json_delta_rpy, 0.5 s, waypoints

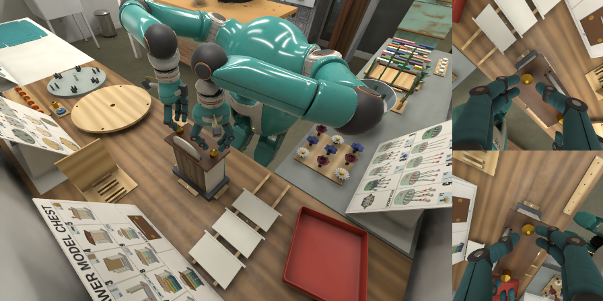R 453 -10 236, 1 1 -100, -89 -45 -1, 25, tips 0 -22 145, 12 20 146, -12 21 147. L 451 138 237, 0 0 -100, 76 -65 0, 25, tips 0 22 145, 12 -20 147, -12 -20 146. Base. Camera 728 418 668, -50 -42 -76, -66 75 1

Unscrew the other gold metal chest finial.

{"right": {"position": {"x": -0.2, "y": -1.5, "z": -8.7}, "rotation": {"roll": 0.3, "pitch": 0.7, "yaw": -68.7}, "thumb": {"thumb_x": 0.0, "thumb_y": -0.1, "thumb_z": 0.0}, "index": {"index_x": 0.0, "index_y": 0.3, "index_z": 0.0}, "middle": {"middle_x": 0.0, "middle_y": 0.1, "middle_z": 0.0}}, "left": {"position": {"x": -1.9, "y": -0.7, "z": -9.5}, "rotation": {"roll": 0.5, "pitch": -0.1, "yaw": -68.7}, "thumb": {"thumb_x": 0.0, "thumb_y": 0.1, "thumb_z": 0.0}, "index": {"index_x": 0.0, "index_y": 0.6, "index_z": 0.0}, "middle": {"middle_x": 0.0, "middle_y": -0.1, "middle_z": -0.1}}}
